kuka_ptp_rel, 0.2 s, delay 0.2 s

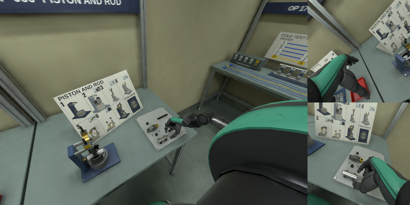R joints -41 48 23 121 69 -44 10, 339 -321 56, -1 41 -91, 100 -1 -1, 17, tips 15 25 124, 16 69 125, 6 44 74, -10 40 66, -22 39 59. L joints 55 85 -38 135 71 -78 50, 401 271 312, 0 0 -100, -100 0 0, 96, tips 15 12 123, 21 -106 124, 4 -106 125, -13 -107 122, -28 -104 102. Torso joints 345. Base. Camera 88 -47 582, 63 -42 -65, -54 -84 2

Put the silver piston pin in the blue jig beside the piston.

R: PTP_REL {A1 3.36, A2 0.12, A3 -4.88, A4 -1.26, A5 -3.08, A6 1.35, A7 2.03}
R: GRIP(19.2)
L: PTP_REL {A1 -0.01, A2 -0.11, A3 -0.02, A4 -0.11, A5 -0.05, A6 -0.04, A7 -0.06}
